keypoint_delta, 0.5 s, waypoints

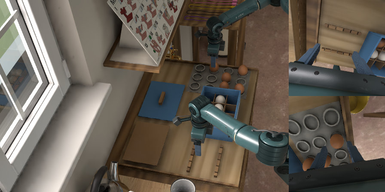R 179 1346 1484, 0 100 1, 29 -1 96, 53. L 68 1289 965, 0 100 0, 28 0 96, 86. Base. Camera 1428, -8 72 69, 99 11 0

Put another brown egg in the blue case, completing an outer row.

R500522501499500499499501499 L500500500
